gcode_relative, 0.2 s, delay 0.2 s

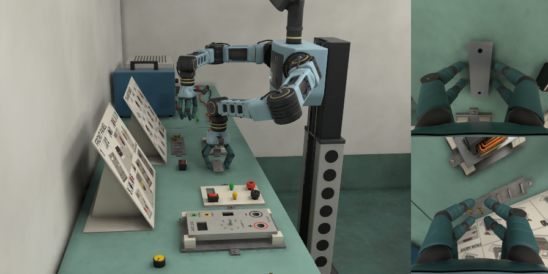R 475 -67 125, 0 0 -100, 45 89 0, 15, tips 19 -16 132, 19 16 131, -19 16 131, -19 -16 131. L 379 223 17, 0 0 -100, 100 -1 0, 50, tips 19 33 131, 19 -33 131, -19 -33 131, -19 33 131. Base. Camera 581 1778 635, -9 -95 -31, -100 10 1

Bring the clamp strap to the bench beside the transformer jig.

T1 G91 G1 X13.7 Y-8.6 Z-2.4 A0.0 B-0.2 C8.2 S15.3
T2 G91 G1 X0.0 Y0.0 Z0.0 A0.0 B0.0 C0.0 S50.4
